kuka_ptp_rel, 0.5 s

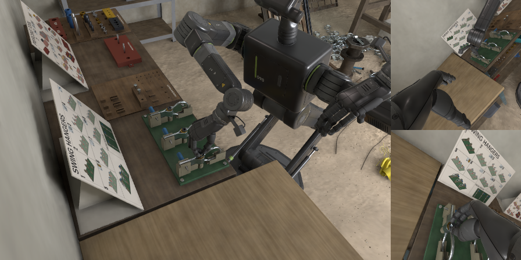R joints 128 -4 -110 85 87 -89 119, 519 65 80, 0 0 -100, 84 -54 0, 1, tips 14 40 124, 24 60 126, 6 52 123, -10 43 56, -22 42 51. L joints 127 80 -54 108 114 -109 12, 326 367 311, 0 0 -100, -87 49 0, 96, tips 15 12 123, 21 -106 124, 4 -106 125, -13 -107 122, -28 -104 102. Torso joints 171. Base. Camera 999 546 861, -48 -52 -71, -75 67 2

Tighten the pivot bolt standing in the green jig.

R: PTP_REL {A1 -7.78, A2 -12.04, A3 1.56, A4 -29.74, A5 11.12, A6 -22.35, A7 25.40}
R: GRIP(0.0)
R: SET_thumb({thumb_x 1.3, thumb_y -0.5, thumb_z -0.6})
R: SET_index({index_x -0.8, index_y -1.0, index_z -0.8})
R: SET_middle({middle_x -0.1, middle_y 1.5, middle_z 0.3})
L: PTP_REL {A1 0.17, A2 -0.17, A3 0.16, A4 -0.05, A5 0.05, A6 -0.21, A7 0.19}
